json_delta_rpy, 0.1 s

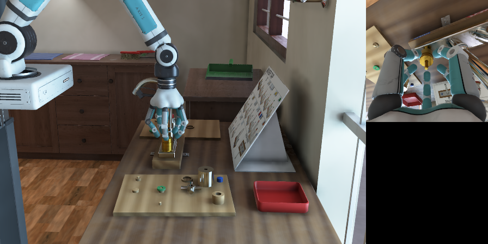R 519 54 908, 0 0 -100, 96 29 0, 49, tips 0 -32 146, 32 -10 146, 19 27 147, -19 27 147, -31 -10 147. Base. Camera 678 -1242 1352, -8 95 -30, 100 8 0

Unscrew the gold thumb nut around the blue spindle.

{"arm": {"position": {"x": -0.6, "y": -0.1, "z": -3.8}}}
